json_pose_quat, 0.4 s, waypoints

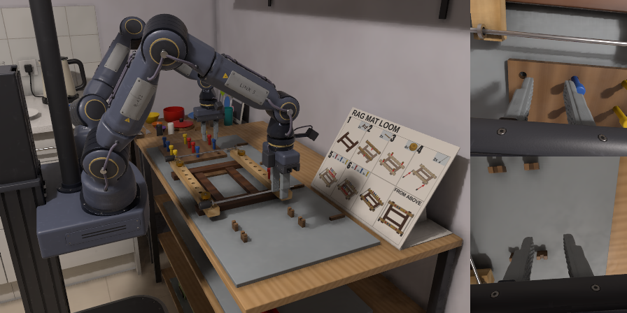R 460 -379 153, 0 0 -100, 0 -100 0, 35. L 490 212 107, 0 -1 -100, -100 1 0, 36. Base. Camera -33 -1215 645, 37 85 -38, 91 -41 -1
{"right": {"position": [0.460, -0.379, 0.153], "rotation": [0.001, 1.000, 0.000, 0.001], "gripper": 0.035}, "left": {"position": [0.490, 0.212, 0.107], "rotation": [0.003, 0.703, -0.712, 0.003], "gripper": 0.036}, "base": [0.000, 0.000, 0.000]}

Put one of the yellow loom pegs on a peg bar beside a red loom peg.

{"right": {"position": [0.460, -0.379, 0.154]}, "left": {"position": [0.453, 0.369, 0.101], "rotation": [-0.001, 0.706, -0.709, 0.000]}}
